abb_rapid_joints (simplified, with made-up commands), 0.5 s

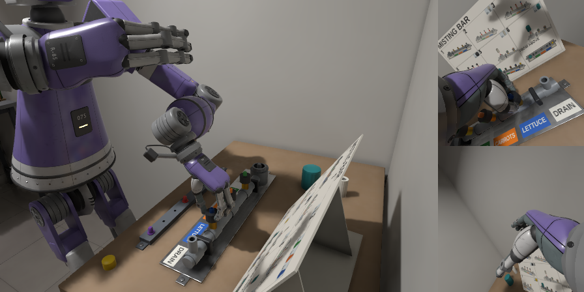R joints 37 57 -9 127 -88 35 -125, 415 -107 1316, 4 97 -24, 95 4 30, 96, tips 15 -12 123, 21 106 124, 4 106 125, -13 107 122. L joints 56 28 -73 114 16 -89 75, 419 23 940, 1 0 -100, -100 0 -1, 25, tips 15 -26 124, 24 -66 125, 6 -66 125, -10 -40 63. Torso joints 529. Base. Camera 712 -427 1356, -46 78 -42, 87 49 -4
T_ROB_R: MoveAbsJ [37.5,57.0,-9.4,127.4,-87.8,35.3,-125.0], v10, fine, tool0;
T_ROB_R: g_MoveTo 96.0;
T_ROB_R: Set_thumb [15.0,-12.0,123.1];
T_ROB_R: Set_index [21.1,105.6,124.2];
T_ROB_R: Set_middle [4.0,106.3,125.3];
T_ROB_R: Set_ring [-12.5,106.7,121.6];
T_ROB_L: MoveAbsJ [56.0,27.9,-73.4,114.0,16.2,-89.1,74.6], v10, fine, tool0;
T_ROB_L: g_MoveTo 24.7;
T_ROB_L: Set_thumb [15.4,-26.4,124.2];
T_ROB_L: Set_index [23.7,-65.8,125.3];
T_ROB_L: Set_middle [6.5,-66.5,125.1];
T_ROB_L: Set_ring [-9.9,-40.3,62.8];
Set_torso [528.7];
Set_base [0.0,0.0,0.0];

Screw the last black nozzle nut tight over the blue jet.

T_ROB_R: MoveAbsJ [37.2,56.9,-9.4,127.3,-87.7,35.3,-125.2], v10, fine, tool0;
T_ROB_L: MoveAbsJ [69.1,39.7,-83.2,107.7,52.8,-49.3,18.2], v150, fine, tool0;
T_ROB_L: g_MoveTo 9.0;
T_ROB_L: Set_thumb [16.3,-43.2,119.2];
T_ROB_L: Set_index [22.9,-56.4,123.0];
T_ROB_L: Set_middle [5.5,-57.2,122.1];
T_ROB_L: Set_ring [-9.9,-41.3,57.9];
Set_base [0.1,0.0,0.0];
